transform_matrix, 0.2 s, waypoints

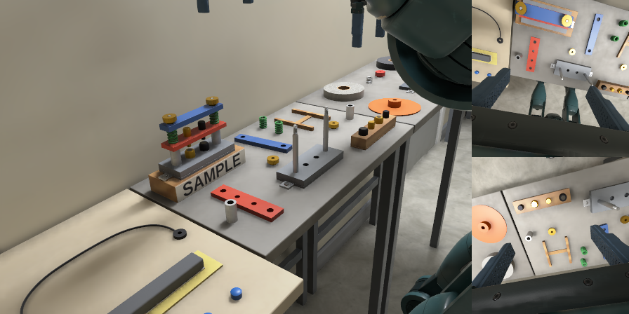R 360 -209 257, 0 0 -100, 0 100 0, 110. L 478 141 378, 0 0 -100, 0 -100 0, 110. Base. Camera -59 717 456, 61 -65 -45, -75 -66 -7
right matrix: -1.000 0.000 0.000 0.360 0.000 1.000 0.000 -0.209 0.000 0.000 -1.000 0.257; gripper: 0.110
left matrix: 1.000 0.000 0.001 0.478 0.000 -1.000 0.000 0.141 0.001 0.000 -1.000 0.378; gripper: 0.110
base: 0.000 0.000 0.000

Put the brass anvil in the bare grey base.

right matrix: -0.999 0.048 0.000 0.359 0.048 0.999 0.000 -0.211 0.000 0.000 -1.000 0.250; gripper: 0.070
left matrix: 1.000 0.000 0.001 0.476 0.000 -1.000 0.000 0.147 0.001 0.000 -1.000 0.369
